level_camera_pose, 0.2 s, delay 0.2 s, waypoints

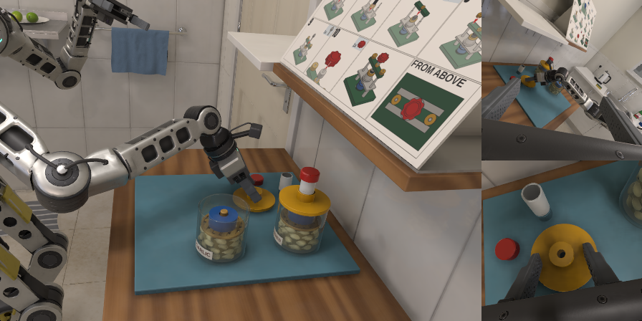R 74 467 781, 59 80 12, 20 0 -98, 57. L -282 165 1097, 69 11 -71, -62 -43 -66, 110. Base. Camera 516, 5 45 89, 99 -10 0
R518617445559580512520500402057 L429541524569511429438457434110 B500500500

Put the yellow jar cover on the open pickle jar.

R519618446558580512519500402057 L430541524
